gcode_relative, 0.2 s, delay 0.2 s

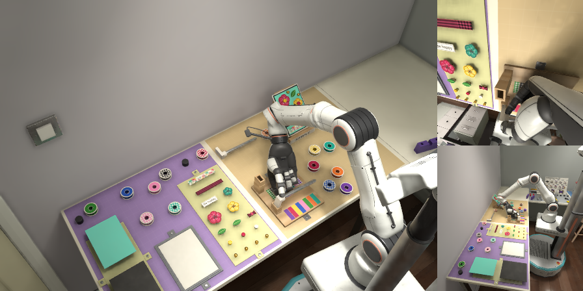R 396 148 868, -93 36 -4, 2 -8 -100, 9, tips 19 40 177, 24 77 176, 9 64 89, -14 61 79, -31 59 72. Base. Camera -270 696 2147, 58 -27 -77, -43 -90 0

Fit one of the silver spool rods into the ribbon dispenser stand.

G91 G1 X0.5 Y-2.1 Z4.8 A0.0 B0.0 C0.0 S0.0
M100 (thumb) -3.9 -25.8 11.0
M100 (index) -3.7 16.5 9.6
